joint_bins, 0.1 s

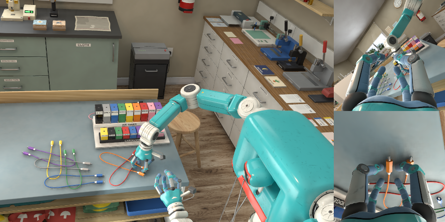R joints 46 65 -60 97 69 -76 32, 456 -381 14, 7 -6 -100, 98 17 6, 38, tips 0 -26 123, 25 0 123, 0 26 123, -26 0 123. L joints 55 19 -79 81 -142 -30 -69, 415 -150 182, 9 -96 26, -100 -9 0, 30, tips 0 22 123, 22 0 123, 0 -22 123, -22 0 123. Torso joints 518. Base. Camera 740 727 1123, -26 -78 -56, -96 23 12

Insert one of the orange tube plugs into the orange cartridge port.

128 128 128 128 128 128 128 78 128 128 128 128 128 128 128 128 128 128 128 128 128 128 128 128 128 128 128 62 128 128 128 128 128 128 128 128 128 128 128 128 128 128 128 128
